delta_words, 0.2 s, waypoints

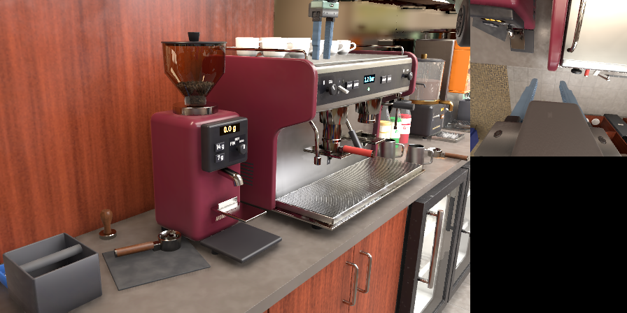R 235 53 1204, -1 100 1, 67 0 74, 46. Camera 586, 0 27 96, 100 0 0

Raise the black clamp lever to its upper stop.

R right 31 down 21 away 11 tipaway 3 tipleft 3 close 1
